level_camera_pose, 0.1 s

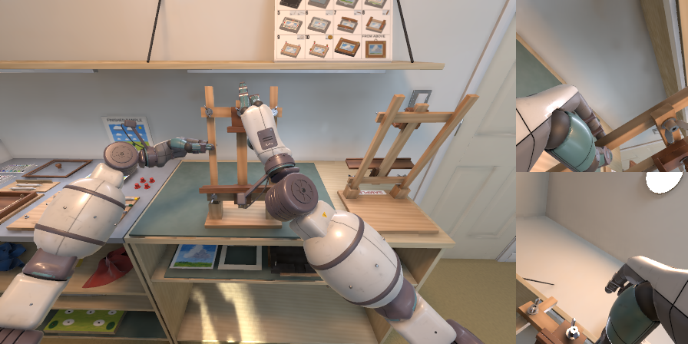R -20 138 539, -18 -4 98, -22 -97 -8, 77, tips 22 -8 154, 22 125 154, 9 55 93. L -159 270 635, 100 0 -1, -1 -26 -96, 1, tips 22 -43 153, 24 -73 155, 9 -56 78. Base. Head 0 30. Camera 1393, 0 50 87, 100 0 0
R495534385482496598478403492077t500500500i500500500m500500500 L460568409600500499499474404001t500500500i500500500m500500500 B500500500 E500500

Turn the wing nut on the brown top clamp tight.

R495534385482496598478403492086t500494498i499504499 L460567409600500499499474404000t503478492i504524490
